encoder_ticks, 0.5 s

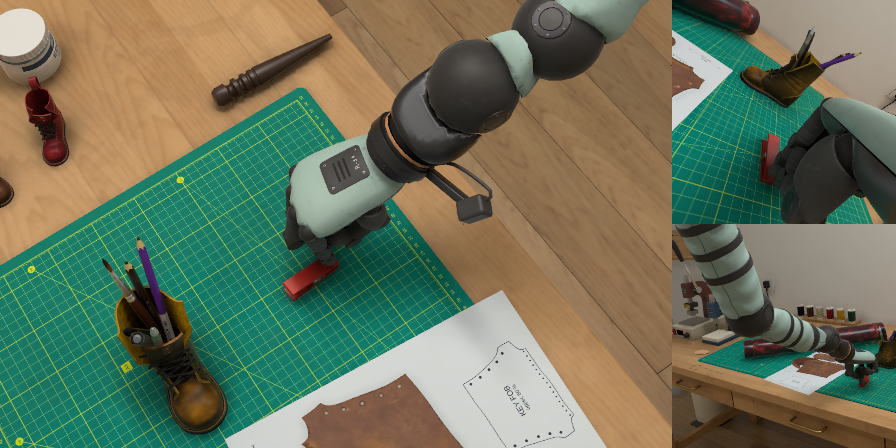R joints -8 16 52 17 -22 8, 568 14 27, 17 -5 -98, 96 -23 18, 0, tips 21 44 80, 20 46 124, 5 44 75, -11 40 66, -27 38 60. Torso joints 512. Camera 730 384 938, -18 -39 -90, -83 55 -7
1958,2228,2641,2242,1798,2141,0,21,44,80,20,46,124,5,44,75,-11,40,66,-27,38,60,512

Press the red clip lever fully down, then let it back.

1959,2230,2616,2239,1816,2147,0,21,44,80,20,49,125,5,43,75,-11,40,66,-27,38,60,512
